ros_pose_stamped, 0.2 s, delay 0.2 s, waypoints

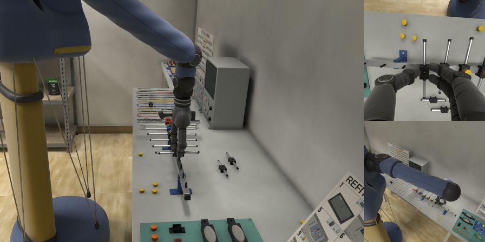R 169 -797 127, -1 0 -100, 56 83 -1, 18, tips 0 -21 176, 15 19 178, -15 21 177. Base. Camera -588 -1599 676, 64 67 -37, 74 -67 6
pose: {position: {x: 0.1691, y: -0.7968, z: 0.1267}, orientation: {x: -0.294, y: -0.956, z: 0.001, w: 0.007}}
gripper: {position: 0.0179}
thumb: {thumb_x: 0.0000, thumb_y: -0.0206, thumb_z: 0.1756}
index: {index_x: 0.0152, index_y: 0.0189, index_z: 0.1779}
middle: {middle_x: -0.0152, middle_y: 0.0207, middle_z: 0.1772}
base: {forward: 0.0000, left: 0.0000, turn_left: 0.000}

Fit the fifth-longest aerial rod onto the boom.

pose: {position: {x: 0.1696, y: -0.7973, z: 0.1144}, orientation: {x: -0.320, y: -0.948, z: 0.000, w: 0.007}}
gripper: {position: 0.0035}
thumb: {thumb_x: 0.0000, thumb_y: 0.0018, thumb_z: 0.1655}
index: {index_x: 0.0152, index_y: -0.0003, index_z: 0.1705}
middle: {middle_x: -0.0152, middle_y: 0.0030, middle_z: 0.1707}
